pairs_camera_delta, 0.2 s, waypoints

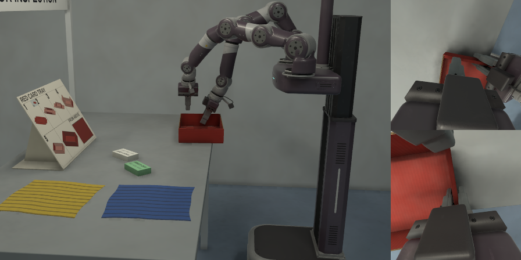R 39 -47 2285, -43 84 34, -1 -38 93, 16. L -37 -113 2257, -2 83 55, 100 1 2, 0. Base. Camera 580, 1 -97 -26

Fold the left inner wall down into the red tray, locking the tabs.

R: position x=+2 y=+3 z=+2 rotation rx=+2.6 ry=+0.0 rz=+0.1 grip=-6 | L: position x=-2 y=+15 z=+1 rotation rx=+0.0 ry=+0.0 rz=-0.1 | base forward=+0 left=+0 turn_left=+0.0
